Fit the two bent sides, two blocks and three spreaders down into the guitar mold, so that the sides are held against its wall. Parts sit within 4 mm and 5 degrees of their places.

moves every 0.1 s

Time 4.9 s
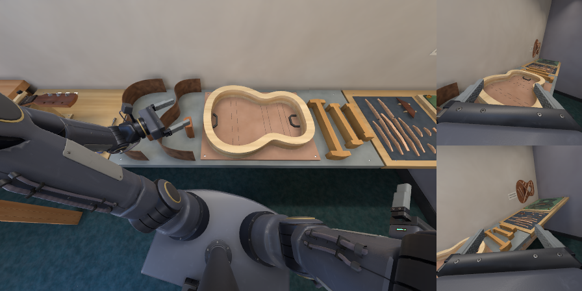C560 R621591262563507577575518437110e538526233 L464602344581507558558501419110e425530271 E513560

L500500500500500500460
R500502502499498500500 L493500502499498501460
R500506506496495501500 L483500505496494502460
R500512510493491502500 L470501509494490503500
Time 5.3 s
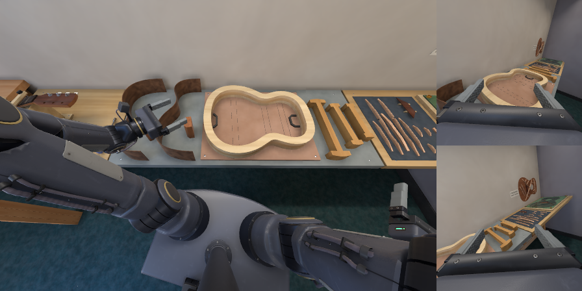C560 R621592264560510580578517439110e539526233 L459602345578511562563499422105e426530270 E513560

R500516513491488503500 L460502512492487504500
R499518516490487503500 L453502515490485505460
R498518516490486502500 L451502515489484506460
R498518515490486502500 L451503515489483506470
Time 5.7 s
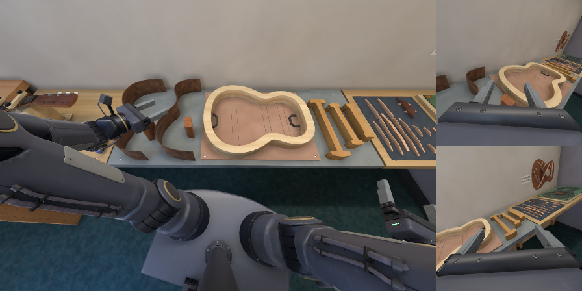C560 R621599270543524587587512453110e546525231 L440603351562525574578495437059e429528265 E513560

R498519515489485502500 L449503515490483506500
R497518515489485501500 L450503514490484505500
R496518514490485500500 L449502514490483505500
R496517513491485500500 L451502513490484505500
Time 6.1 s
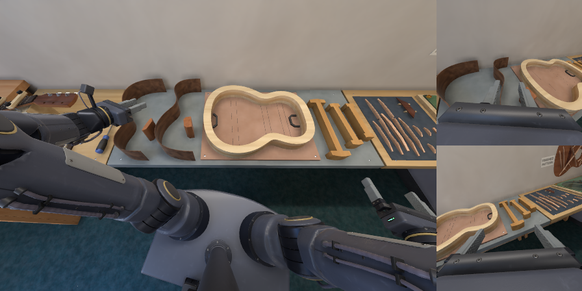C560 R619607277524537590596507471110e555525230 L419604357541540582590493458040e431528264 E513560

R497518513491485500500 L450502513490484506500
R497517513491485499500 L450505513489484506500
R497516513491485498500 L450507512489483505500
R496516513491485498500 L450513512490483505500
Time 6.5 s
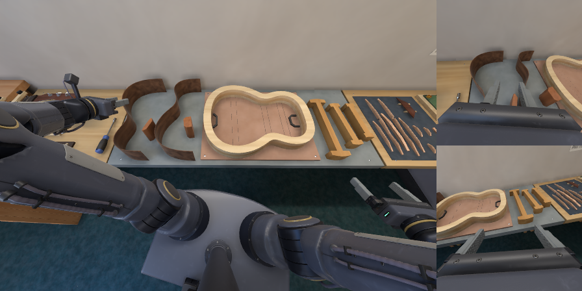C560 R618614282506548587600503492110e564526231 L398607362519555581598495480040e429528266 E513560

R497516512491485498500 L451521511490484505500
R498515511493486497500 L459533509491487505500
R498512509494488498500 L472544506494491504500
R498507506496492499500 L486548503497495502500
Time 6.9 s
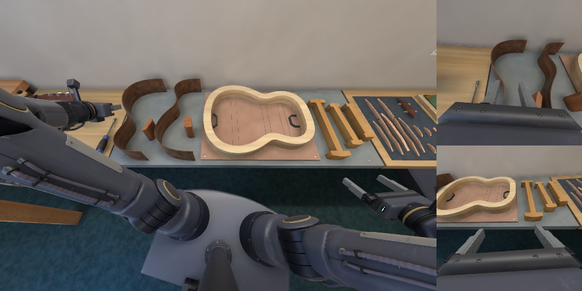C560 R617619286492556582600501509110e571527231 L384618365504564577600499496040e423531275 E513560

L494546500
L499539499
L501528499
L501518499
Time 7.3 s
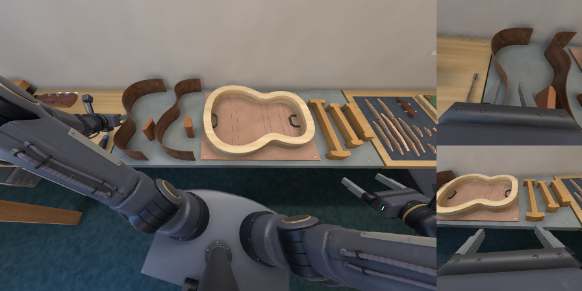C560 R617620287490558581599500512110e572527231 L383636365502565576600500498040e416537283 E513560

hold
L501501499
hold
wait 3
R501500498
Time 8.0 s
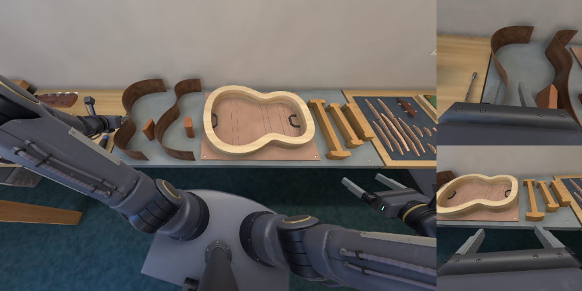C560 R617620287490557581599500512110e572527231 L383637365502565576600500498040e415537284 E513560

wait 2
L500499499
hold
L500501500
L500508504
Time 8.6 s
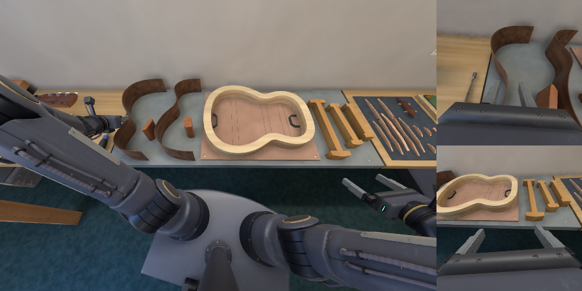C560 R617620287490557581599500512110e572527232 L383637365502565576600500497040e415538285 E513560

L500516509e488510509
L500520511
L499519510
L500515508501500500500
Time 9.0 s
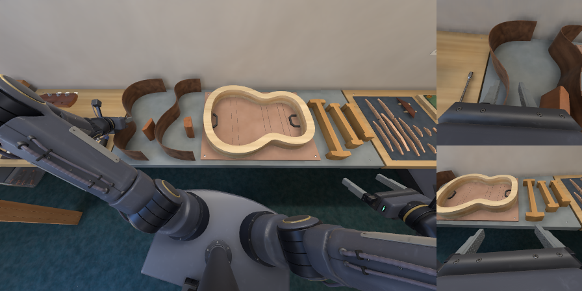C560 R617620287490558581599500512110e572527232 L383645370502565576600500497040e410542289 E513560

L500511506
L500506502
hold
hold
L500499499500500500460
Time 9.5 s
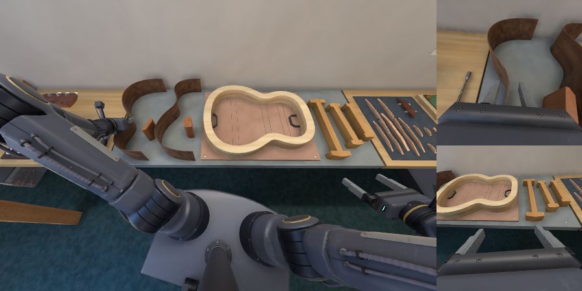C560 R617620287490558581599500512110e572527232 L383647371502564577600500497040e408544291 E513560

L500499500
hold
hold
hold
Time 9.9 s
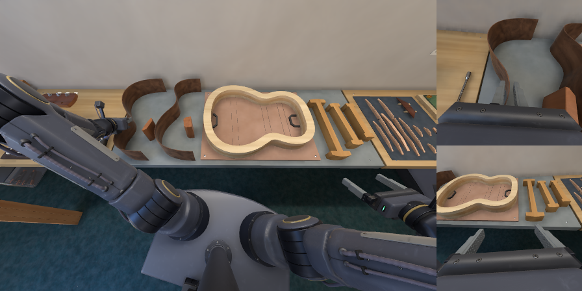C560 R617620287490558581599500512110e572527232 L383647371502564577600500497017e408544291 E513560

hold
hold
hold
hold
L500491499
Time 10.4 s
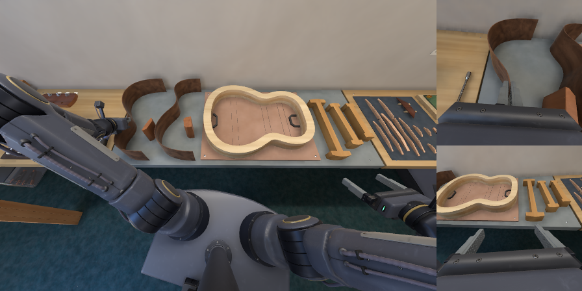C560 R617620287490558581599500512110e572527232 L383647371502564577600500498004e408544291 E513560

L501479499
L501462499
L501449499
L502443497501498500500
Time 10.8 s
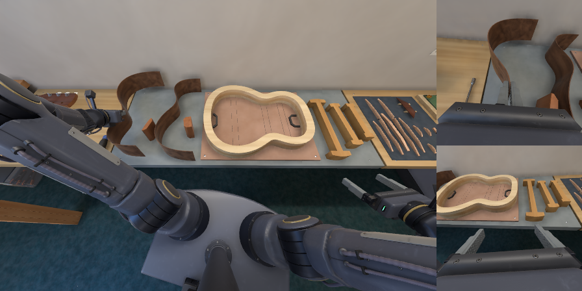C560 R617620287490558581599500512110e572527231 L383631371502565576600500498004e414538285 E513560

L504441493501494500500
L510454487501489500500
L515471481501484500500
L518486478501481500500
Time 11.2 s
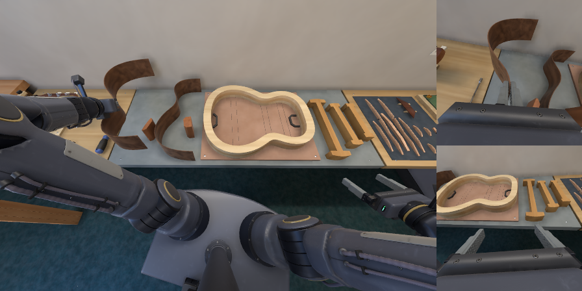C560 R617620287490558581599500512110e572527232 L387616366490564576599500512004e426530270 E513560

L518494478501481500500
L518498480501482500500
L516500484500484500500e501500478
L514501487500484500500e496502483
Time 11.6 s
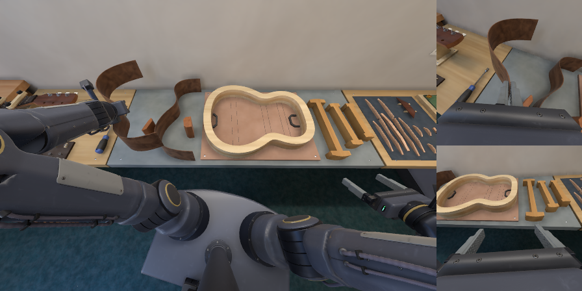C560 R617620287490558581599500512110e572527232 L394615358468563570591500541004e431528259 E513560

R499499500 L516500488501483500500
L517499489501482500500
L518499492501481500500
L518500495500480500500
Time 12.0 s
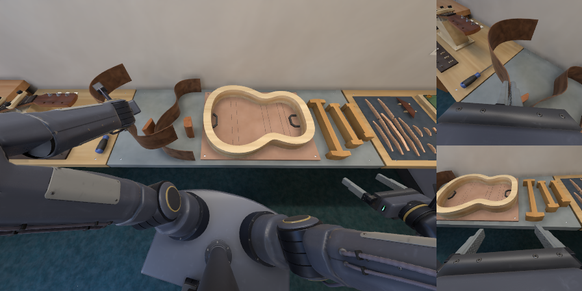C560 R617620287490557581599500512110e572527232 L402615354450563560577500564004e429529257 E513560

L519499499500480501500
L519499502500481501500
L519499505501481501500
L519499507501480500500
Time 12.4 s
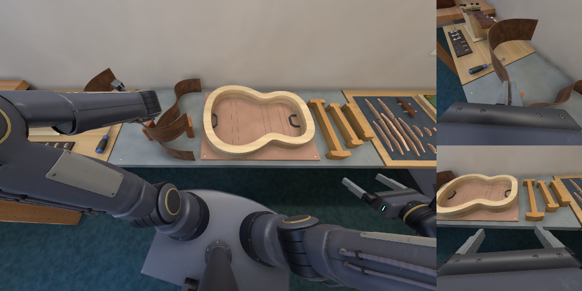C560 R617620287490557581599500512110e572527232 L410614355435562544556500583004e426529269 E513560

L519499509501480500500
L519500511500481501500
R500500499 L517501510500483501500
L515501509500486501500
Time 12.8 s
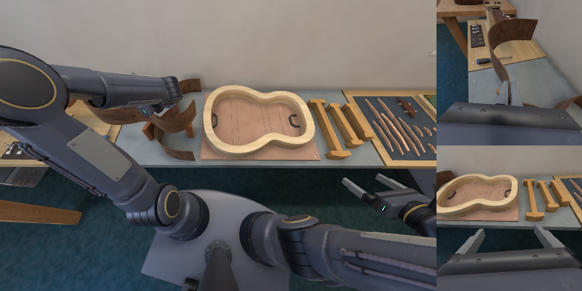C560 R617620287490558581599500512110e572527231 L417615359426562527534500594004e427533288 E513560

L510504505500491501500
L506506503501495501500
L502505501
L500502500500499500500
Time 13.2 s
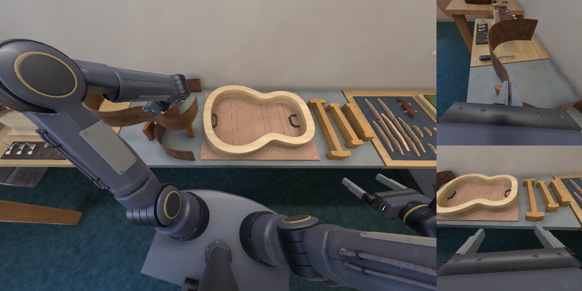C560 R617620287490558581599500512110e572527231 L420617361424561520525500597004e429535296 E513560

hold
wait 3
L499499499
L498499498
hold
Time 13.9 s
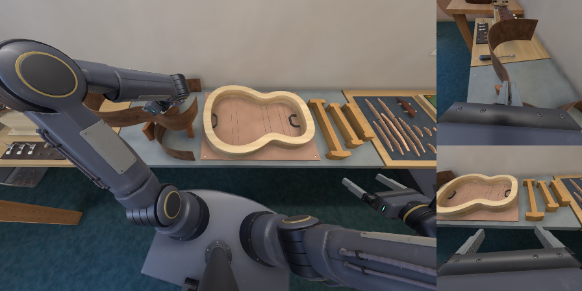C560 R617620287490558581599500512110e572527231 L419617361424562519525500597004e429535296 E513560

hold
hold
hold
B501497501
B502491502
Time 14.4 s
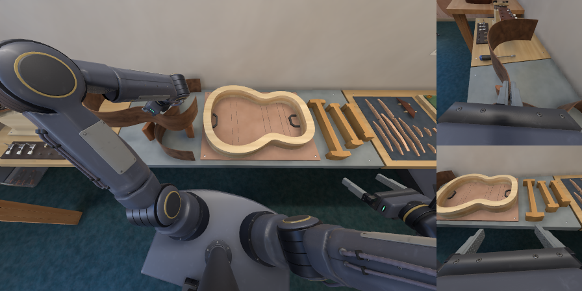C560 R617620287490558581599500512110e572527231 L419617361424562519525500597004e429535296 E513560

B504483503
L502498499 B505476504
B507470506
B508464508
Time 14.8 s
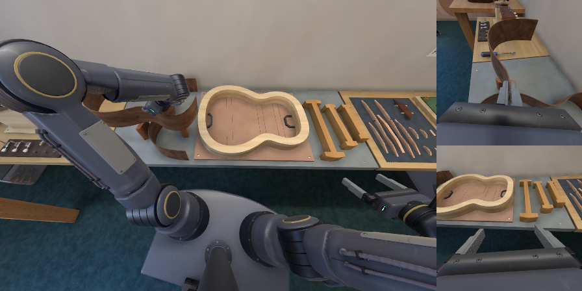C560 R617620287490558581599500512110e570527231 L419617361424562519525500597004e428535296 E513560

B509457509
B511451510
B512447511
B513442512
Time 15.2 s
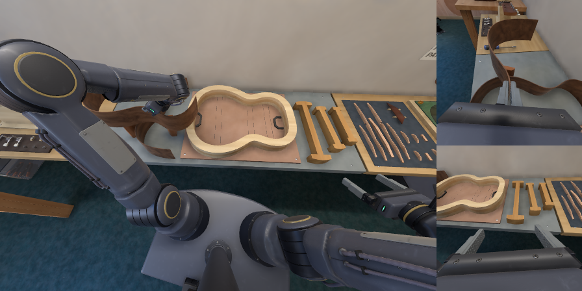C560 R617620287490558581599500512110e569527231 L419617361424562519525500597004e427535296 E513560

B514439512
B515433514
B516431514
B516427515
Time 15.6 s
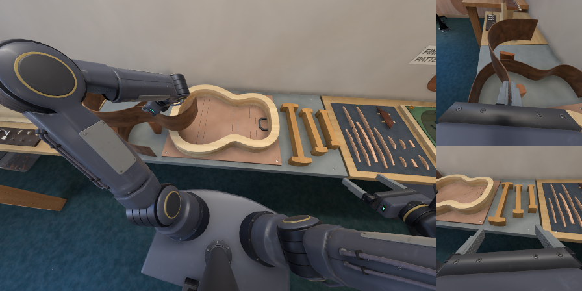C560 R617620287490557581599500512110e568527231 L419617361424562519525500597004e426535296 E513560

B517427515
B518424516
B518424515
B517425515
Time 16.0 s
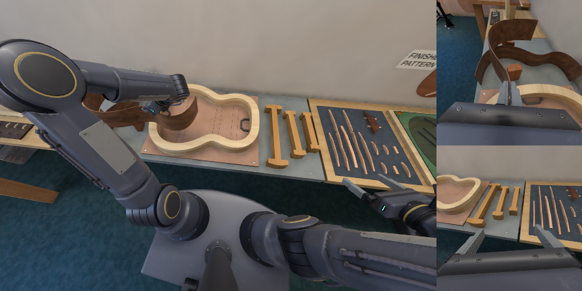C560 R617620287490558581599500512110e568527231 L419617361424562519525500597004e425535296 E513560

B517425516
B516428515
B517427515
B516430514
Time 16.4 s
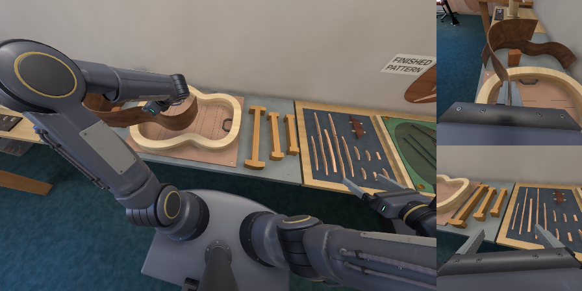C560 R617620287490558581599500512110e568527231 L419617361424562519525500597004e426535297 E513560

B516433514
B514439512
B513442512
B511447511
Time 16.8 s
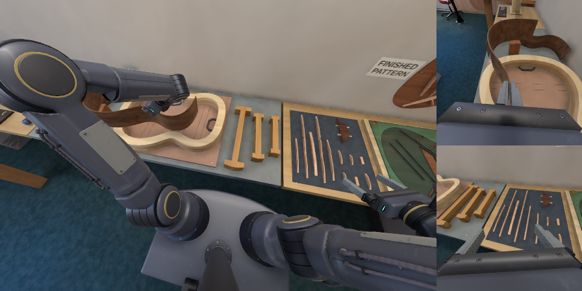C560 R617620287490558581599500512110e572527231 L419617361424562519525500597004e429535296 E513560

B511452510
B509459508
B508464507
B506470506
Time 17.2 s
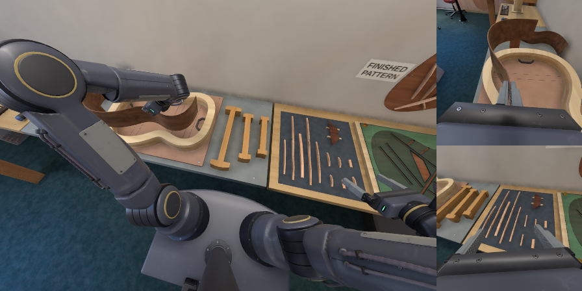C560 R617620287490558581599500512110e570527231 L419617361424562519525500597004e427535296 E513560

B505476505
B504484504
B502491502
hold
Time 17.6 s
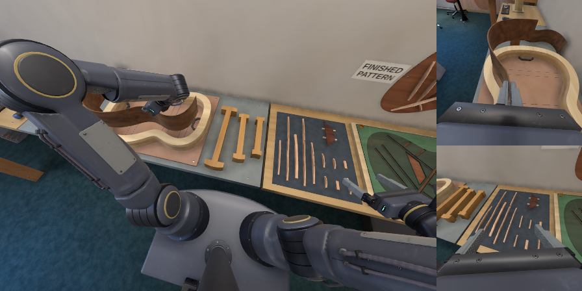C560 R617620286490558581599501512110e571527231 L419617360424562519525500597004e428535296 E513560

hold
hold
hold
hold
hold
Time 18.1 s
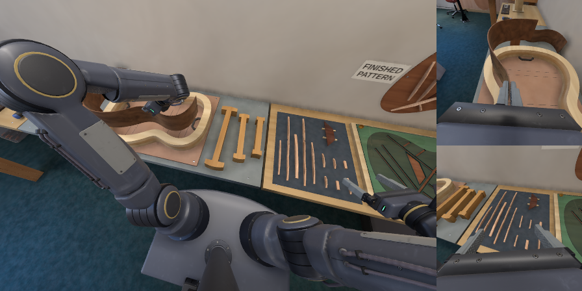C560 R617620287490558581599500512110e572527231 L419617361424562519525500597004e429535296 E513560

hold
L501508498501501500500
L503516498
L504519498501501500500
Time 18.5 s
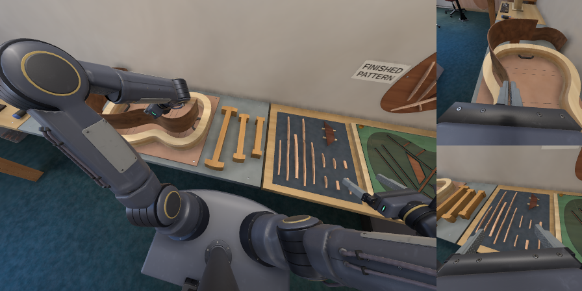C560 R617620287490558581599500512110e572527231 L420621360424562521526499597004e429536298 E513560

L503514498
L502508498501501500500
hold
hold
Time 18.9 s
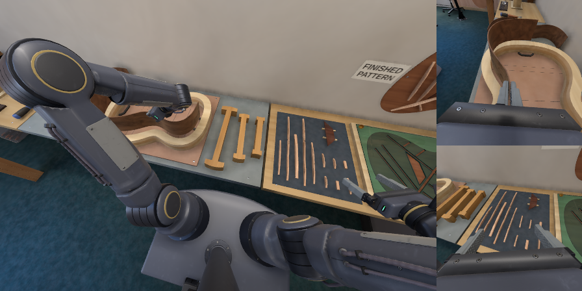C560 R617620287490558581599500512110e572527231 L421625360424562522527499596004e430537300 E513560

hold
L499503499
L499507499501500501500
L499511499
L500512499
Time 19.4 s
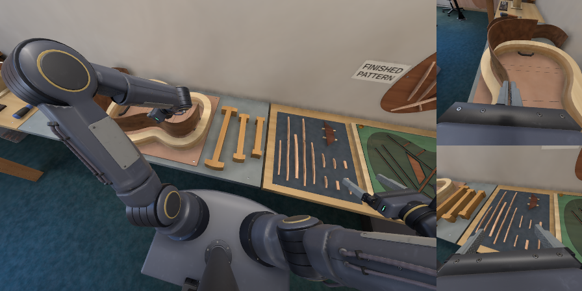C560 R617620287490558581599500512110e572527231 L421626360424561522527498596004e430538302 E513560

L501509498
L502504498
L503500498
L503500499
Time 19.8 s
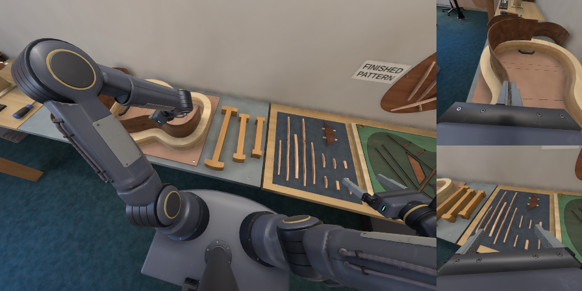C560 R617620287490558581599500512110e572527231 L421630360424561522527498596004e431539304 E513560

L501501499500500499500
L500503499
L499504499500500498500
L499505499500500498500
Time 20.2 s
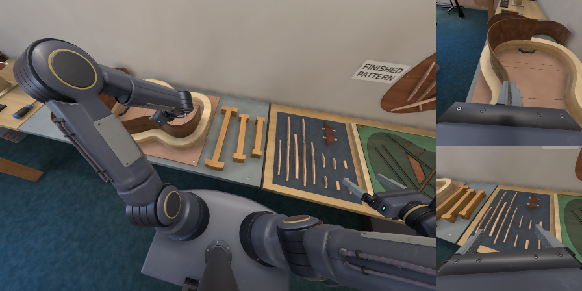C560 R617620287490558581599500512110e572527231 L422631360425562522526498596004e431539304 E513560

L498506499
L498507498
L498505498
L499502498500500500500
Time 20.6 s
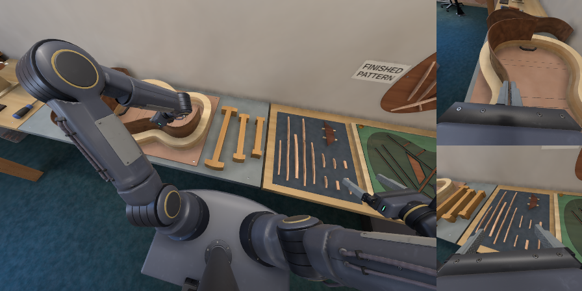C560 R617620287490558581599500512110e572527231 L421634360426563522526498596004e430540305 E513560

hold
hold
L499506498499500500500
L499513497
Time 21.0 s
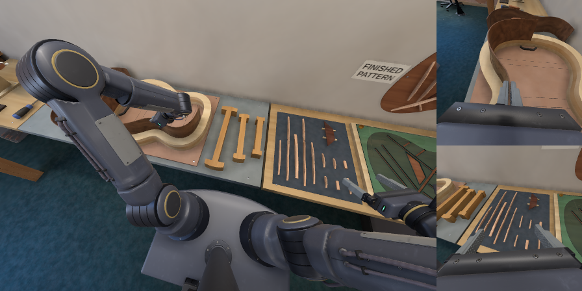C560 R617620287490558581599500512110e572527231 L421635359426564522526498596004e430540306 E513560

L499519497
L499518498
L499515498
L498510498
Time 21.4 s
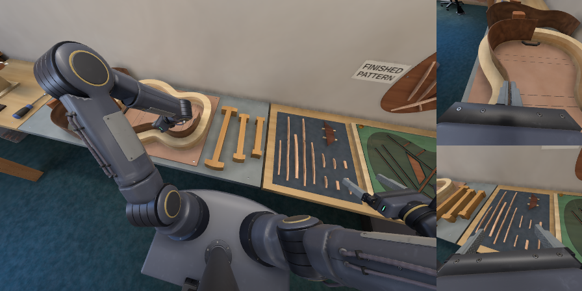C560 R617620287490558581599500512110e572527231 L421642359426564521526499596004e431543311 E513560

L499505498
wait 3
L499499498500500500536
hold
hold
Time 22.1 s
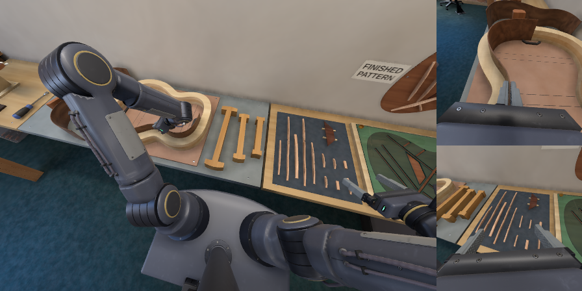C560 R617620286490558581599500512110e572527231 L420644358426564522527498596004e431544312 E513560

hold
hold
hold
hold
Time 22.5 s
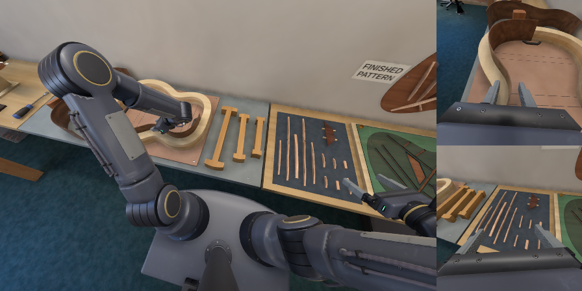C560 R617620287490558581599500512110e572527231 L420644358426564521526498596040e431544312 E513560

hold
L500493499
L500481499
L503473502500504500500
